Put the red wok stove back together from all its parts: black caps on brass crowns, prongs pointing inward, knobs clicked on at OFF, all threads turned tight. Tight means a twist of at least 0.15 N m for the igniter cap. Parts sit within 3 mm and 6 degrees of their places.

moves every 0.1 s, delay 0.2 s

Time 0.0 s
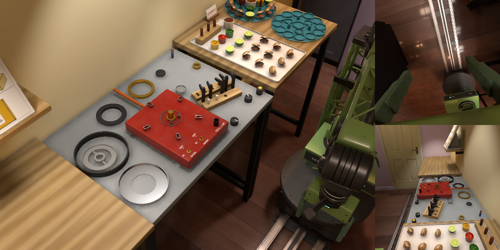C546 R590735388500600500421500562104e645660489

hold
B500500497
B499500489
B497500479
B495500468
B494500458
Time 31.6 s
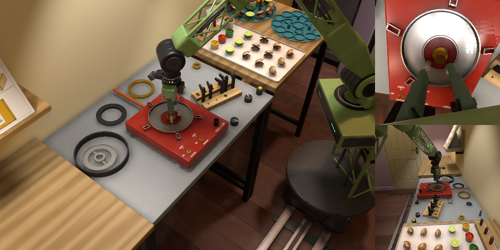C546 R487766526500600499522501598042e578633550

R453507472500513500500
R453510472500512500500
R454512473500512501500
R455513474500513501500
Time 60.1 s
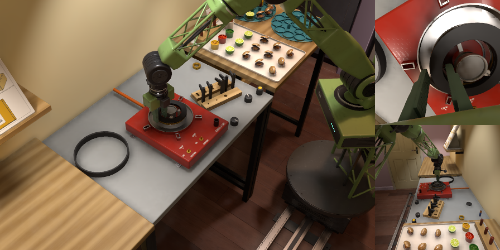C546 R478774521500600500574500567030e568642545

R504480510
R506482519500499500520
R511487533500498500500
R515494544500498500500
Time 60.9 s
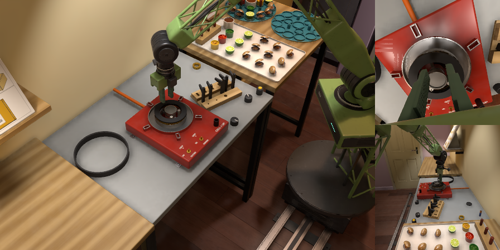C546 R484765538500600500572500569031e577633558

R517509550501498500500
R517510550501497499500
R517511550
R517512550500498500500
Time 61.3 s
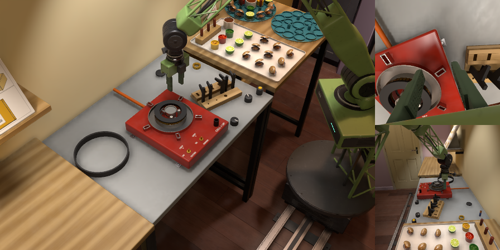C546 R493768564499600500569501572050e580629570

R517512549500497500500
R517513549
R517514549500498500500
R517514549500497500500
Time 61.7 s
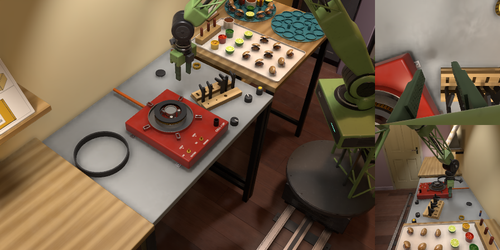C546 R500773586500600499566501575050e581628582

R517516549501498500500
R516516548501498500500
R515516545501498500500
R513516540500498500500
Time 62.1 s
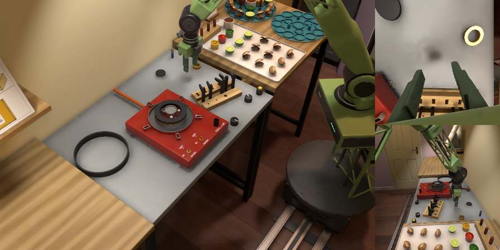C546 R508780608500600499564501577050e582628595

R510513529
R507509517
R502505506
R500502502
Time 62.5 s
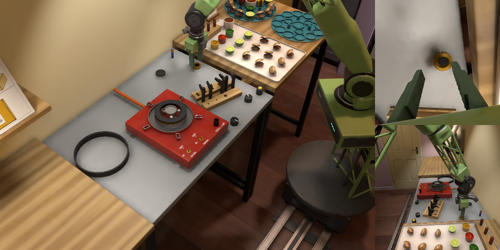C546 R514786625500600499562501579050e581631606

hold
hold
R500507500
R501513500
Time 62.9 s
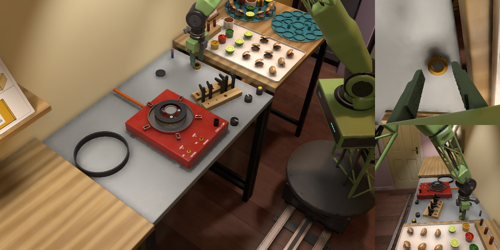C546 R514788627500600499562501579050e581632608

R500513500
R500508500501499500500
R500505500
R500502500500500500500
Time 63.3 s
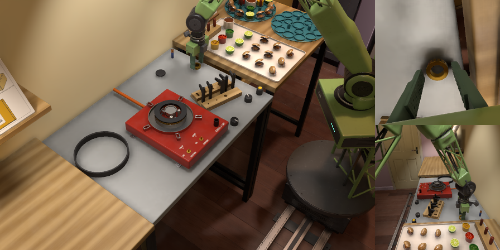C546 R515792627500600500562500579050e578634608

hold
R500500500500500500481
hold
hold
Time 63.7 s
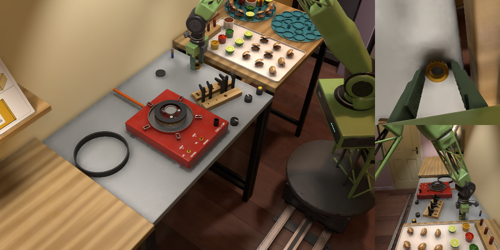C546 R515793627500600500561500579050e577634608

hold
hold
hold
hold
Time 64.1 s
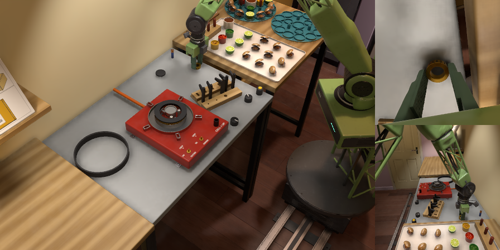C546 R515793627500600500561500579038e577635608

hold
R500492499
R499484495
R496479483
R491478471
R489478461
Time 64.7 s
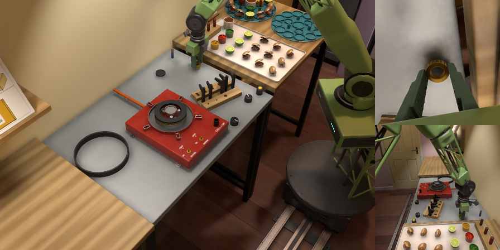C546 R515790626500600500561500579038e579633607

R488479455
R487481452
R486482451
R486484451
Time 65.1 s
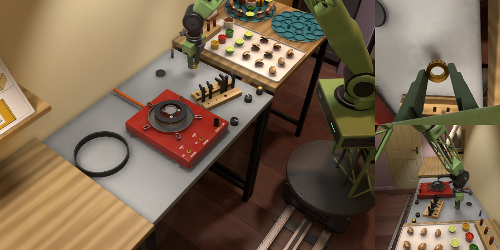C546 R510780610500600500561500579038e583628596

R487485451
R486486451
R486486450
R486487450
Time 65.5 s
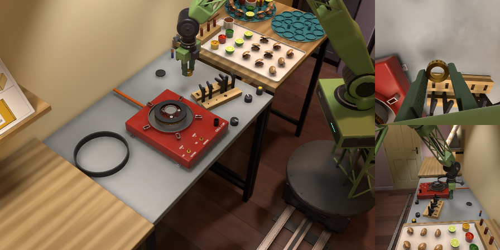C546 R504773588500600501561500579038e584626583

R487489450
R486490450
R486491449
R486492449
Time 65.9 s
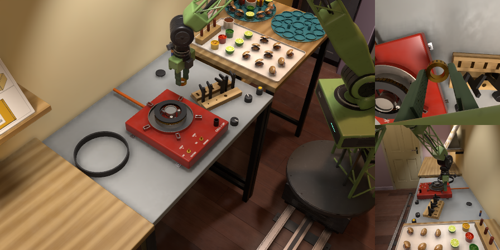C546 R498767565500600501561500579038e583626570

R486494450
R487499454
R489502460
R493505473
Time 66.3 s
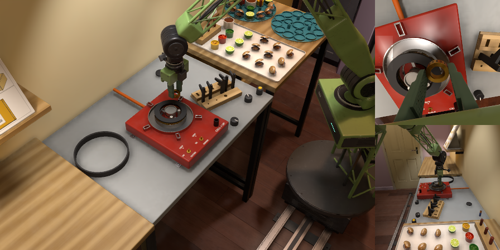C546 R491764543500600501561500579038e581629558

R496507486
R498506495
hold
hold
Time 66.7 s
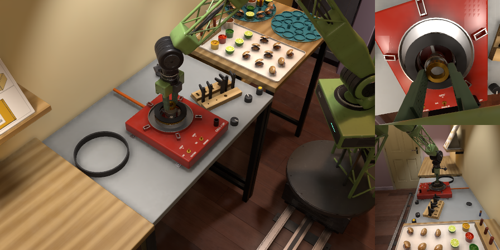C546 R488766530500600500561500579038e578633551

hold
R500504501
R500508501
R500508500
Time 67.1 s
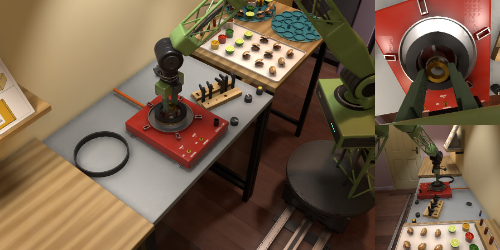C546 R488766530500600500561500579038e577633551

R501505500
hold
R500501500
hold
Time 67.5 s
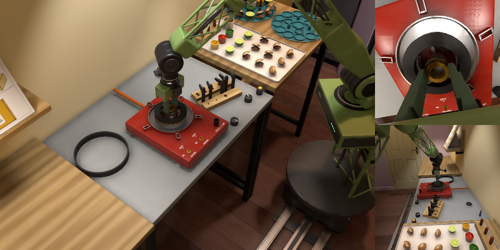C546 R488769530500600500561500579038e576634551

hold
R500501500500500500510
R500501500500500500509
hold
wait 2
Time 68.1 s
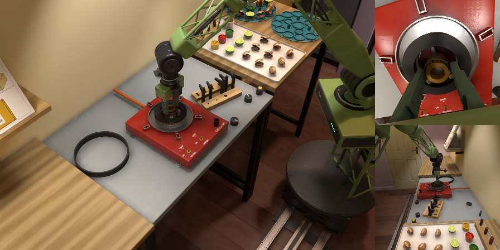C546 R488770530500600500561500579047e576634551

hold
R499492501
R499484504
R498482513
R496485523500500500518
R493492536
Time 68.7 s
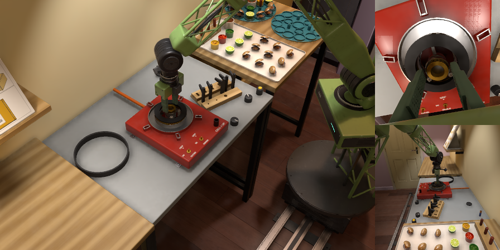C546 R488766531500600500561500579047e577633552

R492499546
R491506550
R491509550
R491512550
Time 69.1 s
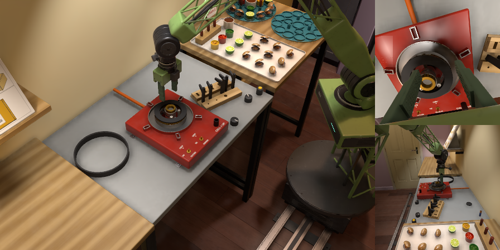C546 R485762546500600500561500579065e578631560

R491514550
R491515549
R491516549
R491518549
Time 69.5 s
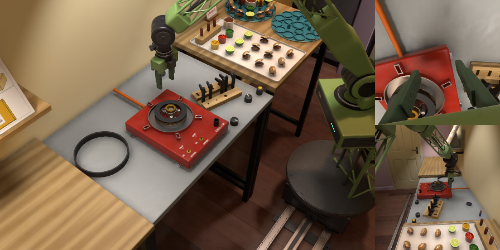C546 R481767568500600500561500579065e573634572

R492519548
R492520547
R491520546
R492520544
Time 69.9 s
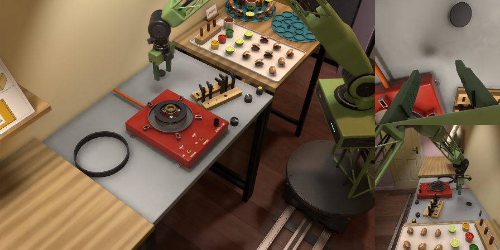C546 R477775590500600500561500579065e567640584

R494520539
R495516527
R497511514
R499505506
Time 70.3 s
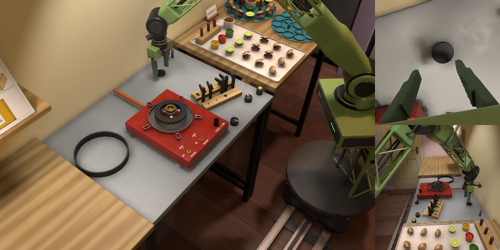C546 R474784609500600500561500579065e561647596

hold
hold
R500500499
hold
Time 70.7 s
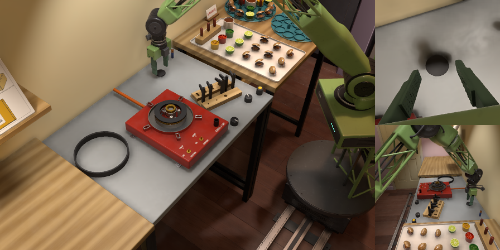C546 R473787613500600500561500579065e560649598

hold
R500508500
R500515500
R500516500
R501510500
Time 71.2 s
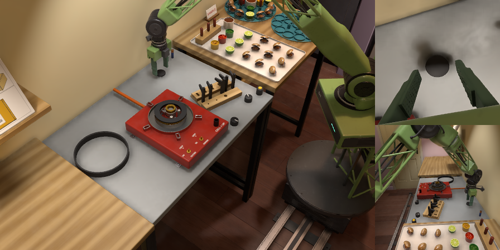C546 R473790613500600500561500579065e559649598

R500505500
R500502500
R500500500500500500475
hold
